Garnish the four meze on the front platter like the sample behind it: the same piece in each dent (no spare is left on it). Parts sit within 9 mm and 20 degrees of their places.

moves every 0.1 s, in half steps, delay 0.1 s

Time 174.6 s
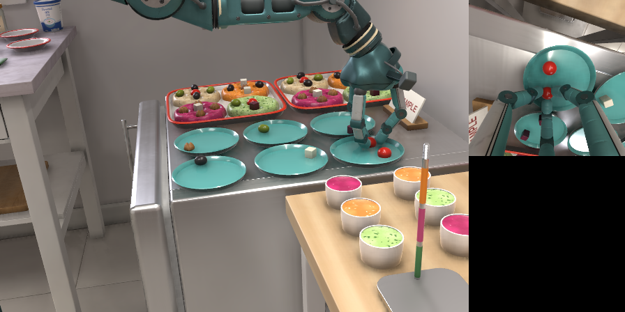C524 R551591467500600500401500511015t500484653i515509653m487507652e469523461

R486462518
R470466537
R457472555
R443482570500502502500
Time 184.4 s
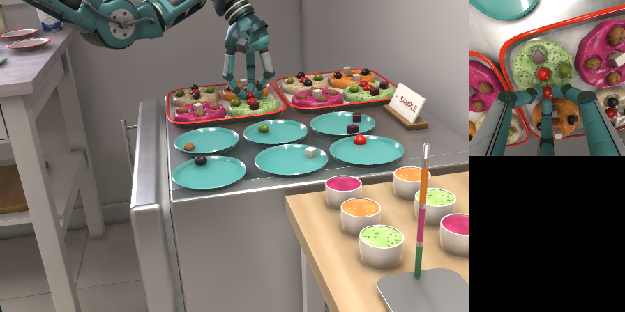C524 R501588533500600500418500558017t500483653i516509652m487507652e440540497

R500482500t500498499i502501500m498501500
R502470498t500497500i502501500m496502500
R512472490500496500500t500497500m496502500
R526482481500490498500i500500501
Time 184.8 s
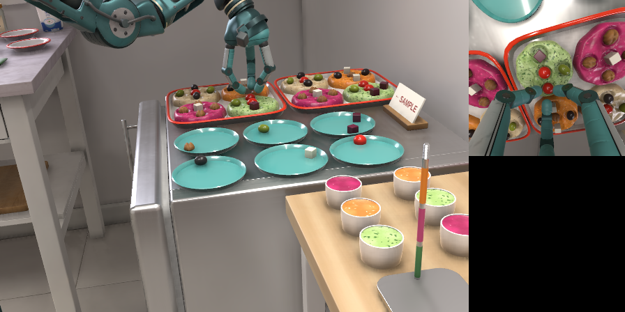C524 R502584532500600500418500557023t500480652i518511652m484509652e441540497

R549490467499480496500i499500500m498501500
R566494454499472494500
R581496442500468492500
R585498439500466490500
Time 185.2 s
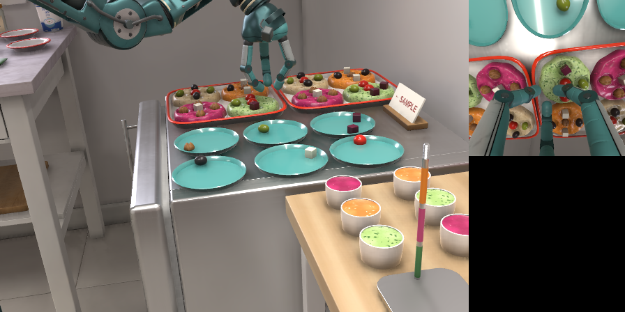C524 R515582523504600500409504541024t500480652i518510652m482510652e445540491

R588498438500466490500
R590498438500466490500
R590500438500464490500
R588502438500464490500
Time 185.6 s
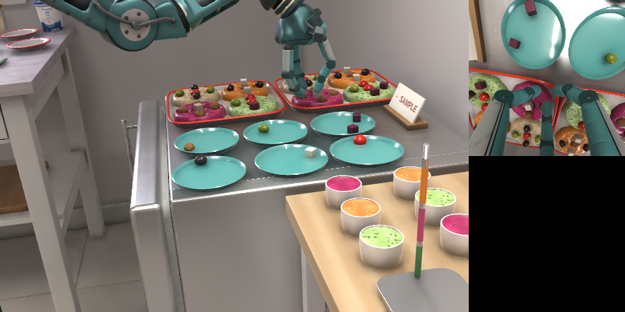C524 R534582510510599502402510516024t500480652i518510652m482510652e453538482

R581504442500468490500
R573506449502472492500
R554508464501480494500
R535510476501486496500
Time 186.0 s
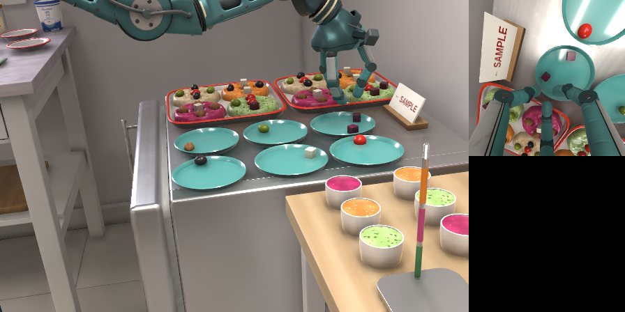C524 R550583499515599504401515496024t500480652i518510652m482510652e461531475

R516508491
R505502497500498498500
hold
hold
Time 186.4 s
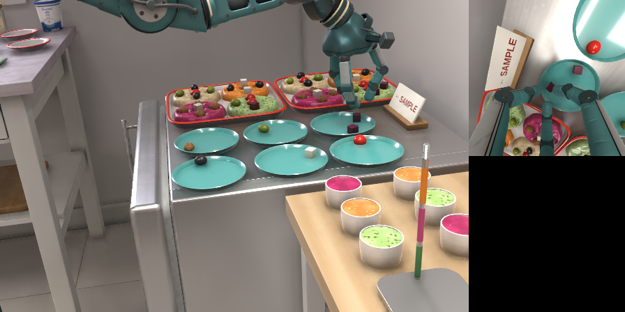C524 R552584498516599505402516493024t500480652i518510652m482510652e462530474

R498518502498492500500
R496534501498486500500
R496536499498490500500
R500524500
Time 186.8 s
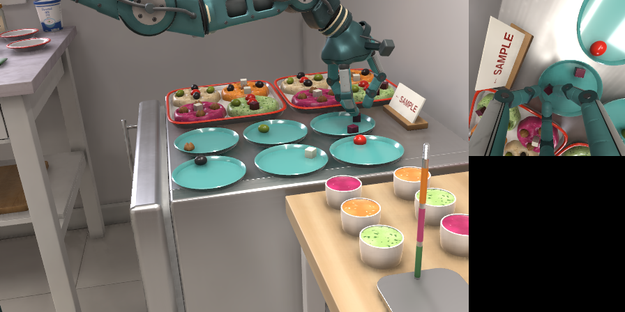C524 R551589498516599505402516486024t500480652i518510652m482510652e462531473

R500512500
R500504500
hold
hold
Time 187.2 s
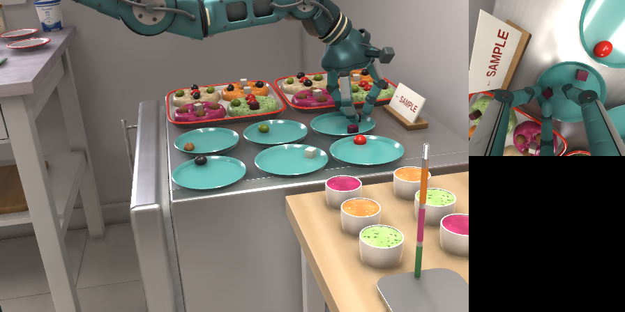C524 R551591498516599505402517486024t500480652i518510652m482510652e462530473

Rt500503500i498499500m502499500
Rt500505500i496498500m504498500
Rt500505500
Rt500505500i496498500m504498500
Rt500505500i496498500m504498500
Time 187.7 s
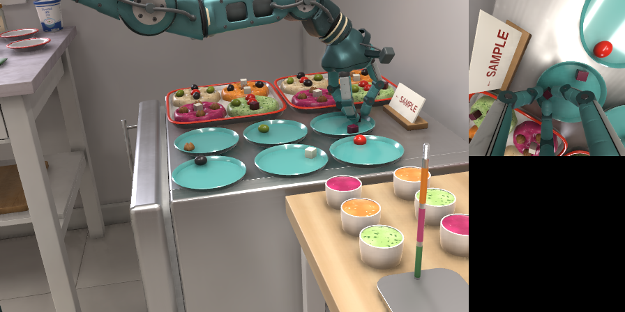C524 R551591498516599505402517486016t500484653i515508653m485508653e462530473

Rt500501499i498499499m502499499
R500498500t500503498i496498497m504497497
R500486500
R498472502i496498498m504498498
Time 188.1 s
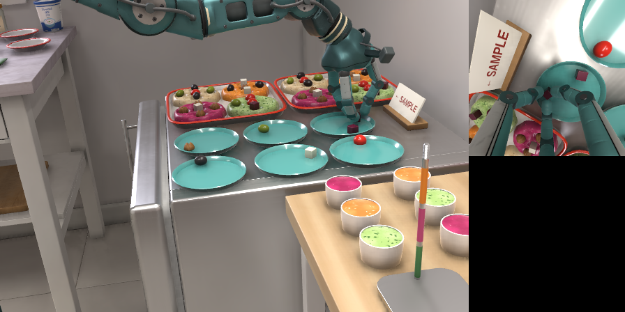C524 R551590498516599505402516486015t500485652i514508652m486508652e462531473

R486466507
R472470519499500504500
R451476533499500506500
R434482546498500508500
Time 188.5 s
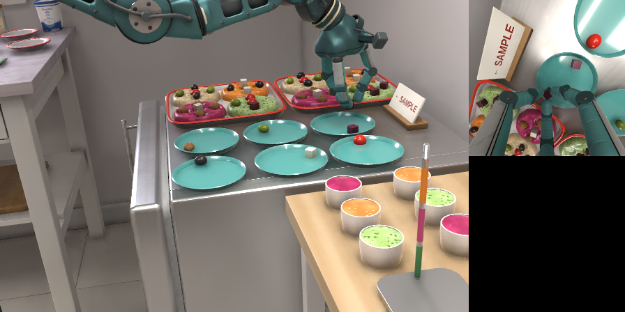C524 R546584502514599504402515486015t500485652i514508652m486508652e458535475

R420490556496500509500
R415492559496500511500
R411498560498500512500
R413500558498500512500
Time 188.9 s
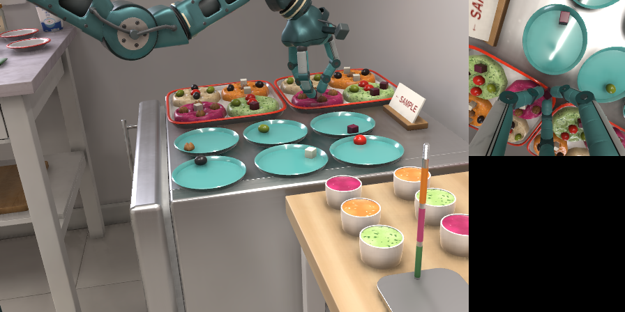C524 R528582514507600503401508486015t500485652i514508652m486508652e449543481

R418502553496500511500
R427500549496500509500
R446500536498500508500
R467500524
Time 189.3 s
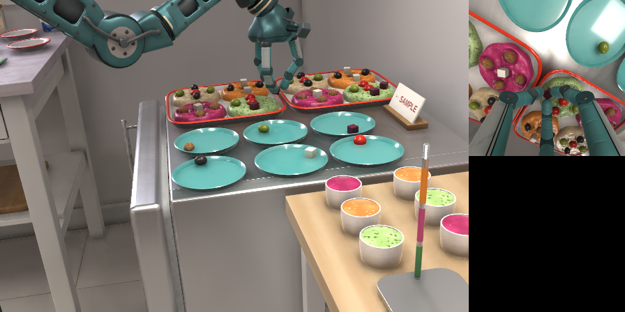C524 R512582524501600500401501486015t500485652i514508652m486508652e443546486

R486500511
R495500503500500502500
hold
hold
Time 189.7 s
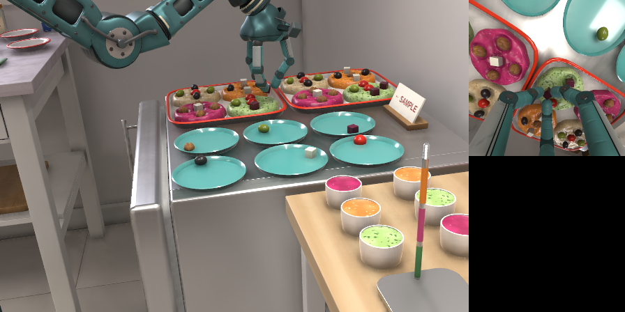C524 R510582525500600500401500486015t500485652i514508652m486508652e442546487

R502514498
R504528499
R504528499
R502518500
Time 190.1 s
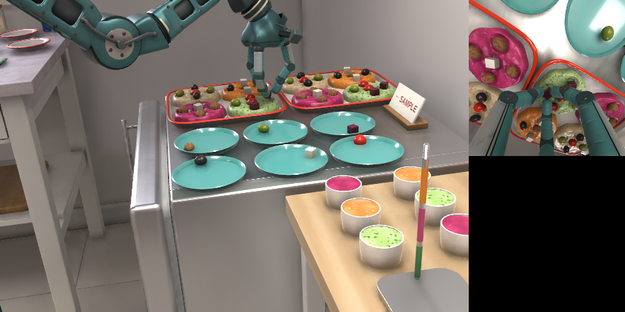C524 R511586525500600500401500486015t500485652i514508652m486508652e442547486

R500510500
hold
hold
Rt500502499i498499499m503498499
R500502500t500501500i499500500m501499500
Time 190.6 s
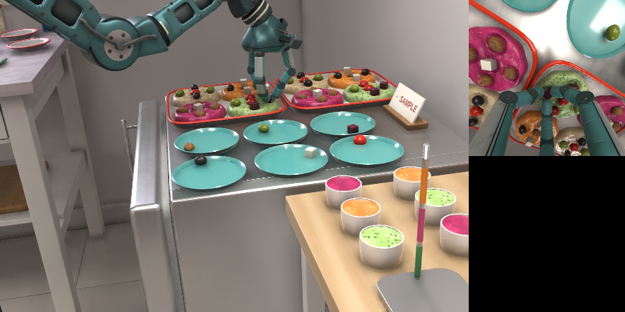C524 R511588525500600500401500486015t500485652i514508652m486508652e441547486

Rt500499500i501500500m499500500
R500498500t500498500i501501500m499501500
R500484500t500498500i502501500m498501500
R502470500t500497500i502501500m498501500
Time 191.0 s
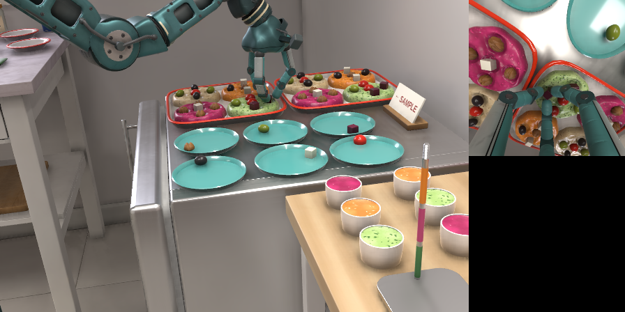C524 R511587525500600500401500486018t500484652i515509652m485509653e441547486

R502464500t500496500i502501500m498501500
R500466498i502501500m498501500
R498480500
hold
